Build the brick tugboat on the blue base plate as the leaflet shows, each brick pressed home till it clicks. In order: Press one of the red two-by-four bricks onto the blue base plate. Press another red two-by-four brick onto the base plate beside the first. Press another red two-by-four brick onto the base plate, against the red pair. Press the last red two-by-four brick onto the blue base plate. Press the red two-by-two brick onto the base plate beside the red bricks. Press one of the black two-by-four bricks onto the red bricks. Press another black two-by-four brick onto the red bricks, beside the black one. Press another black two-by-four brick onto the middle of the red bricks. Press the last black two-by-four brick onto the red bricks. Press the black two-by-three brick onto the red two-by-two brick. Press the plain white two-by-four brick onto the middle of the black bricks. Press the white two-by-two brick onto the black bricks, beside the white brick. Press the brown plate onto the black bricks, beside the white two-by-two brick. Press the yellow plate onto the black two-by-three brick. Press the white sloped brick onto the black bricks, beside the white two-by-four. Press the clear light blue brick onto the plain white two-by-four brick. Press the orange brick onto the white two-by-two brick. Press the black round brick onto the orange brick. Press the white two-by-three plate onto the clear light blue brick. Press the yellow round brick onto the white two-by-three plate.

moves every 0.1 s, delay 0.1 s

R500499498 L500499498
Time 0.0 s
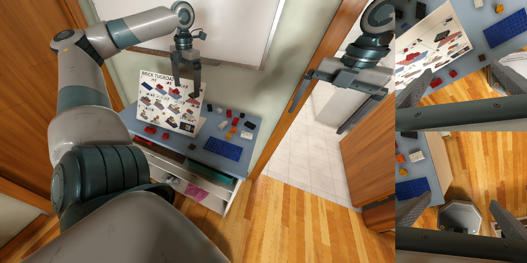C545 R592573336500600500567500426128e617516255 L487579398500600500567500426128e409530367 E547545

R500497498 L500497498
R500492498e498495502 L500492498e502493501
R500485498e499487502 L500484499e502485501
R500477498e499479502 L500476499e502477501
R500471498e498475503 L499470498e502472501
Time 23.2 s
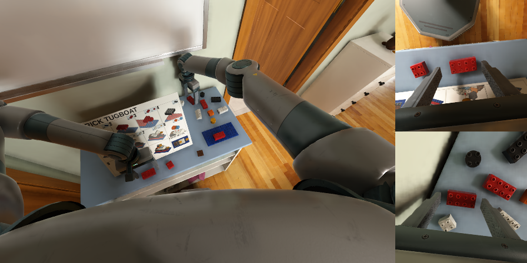C561 R489676409505600504565500424088e535578342 L440669291503600494409500457088e360570301 E495561

hold
R502501499
hold
hold
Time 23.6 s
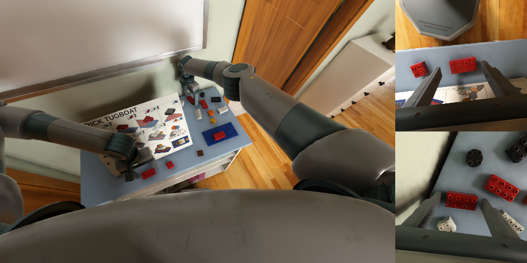C561 R489677409505600505565500424088e534580341 L440669291503600494409500457088e360570301 E495561

hold
R501498498500500500460
R501498497500500500460
R501498497500500500460
R502499498500500500460
R502499498500500500490
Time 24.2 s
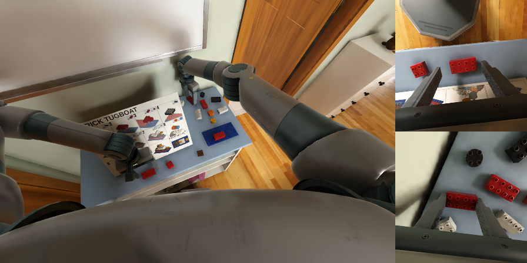C561 R489677409505600505565500424063e533580341 L440669291503600494409500457088e360570301 E495561

R502499498500500500490
R501499498500500500490
hold
hold
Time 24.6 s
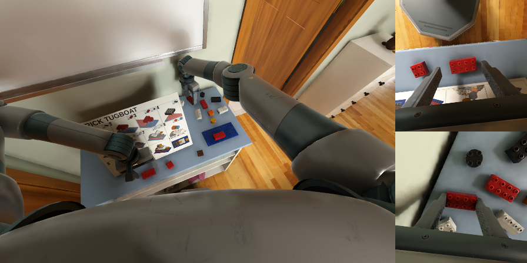C561 R489677410505600504565500424063e533580341 L440669291503600494409500457088e360570301 E495561

hold
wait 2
R502488496500499500500
R504478494500498500500
R509470488500493500500e539477514
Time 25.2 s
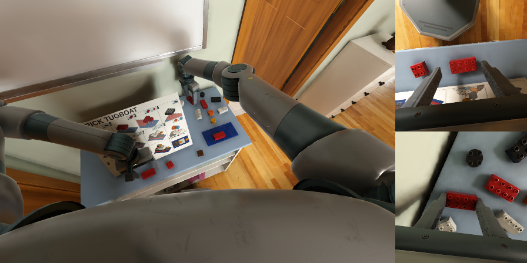C561 R489676409505600505566500425063e537578343 L440669291503600494409500457088e360570301 E495561

R515471479500488500500e548475515
R521477468499482500500e557476512
R527484457499476501500e563481509
R531491451498472501500e563485504
